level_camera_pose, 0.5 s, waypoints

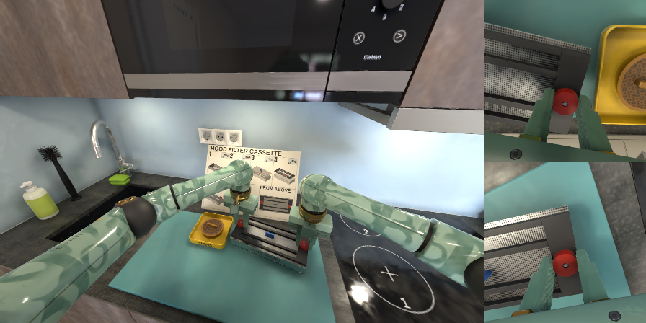R 196 460 341, 2 100 0, 92 -2 -39, 26. L -5 462 430, 1 100 0, -91 1 41, 26. Base. Camera 537, 0 45 89, 100 0 0
R549615335502600500592498461026 L499615357501600500409501541026 B500500500

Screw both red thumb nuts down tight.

R549615335502600499512499401014 L499616357501600500488501599014
